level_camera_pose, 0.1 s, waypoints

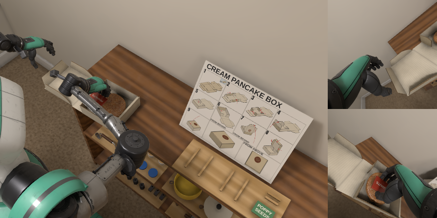R -274 1094 817, 0 100 0, 56 0 83, 40, tips 16 19 124, 20 73 125, 4 74 125, -13 72 122, -27 71 109. L -503 1049 979, 5 100 6, -63 8 -77, 74, tips 15 -2 125, 21 -91 125, 4 -91 125, -13 -92 122, -28 -94 108. Base. Camera 1948, 0 82 57, 100 0 0
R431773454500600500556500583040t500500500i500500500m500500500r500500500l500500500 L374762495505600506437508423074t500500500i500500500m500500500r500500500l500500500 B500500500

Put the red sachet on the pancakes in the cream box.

R432779454500600500556500583026t501511498i500494499m500497499r500499500
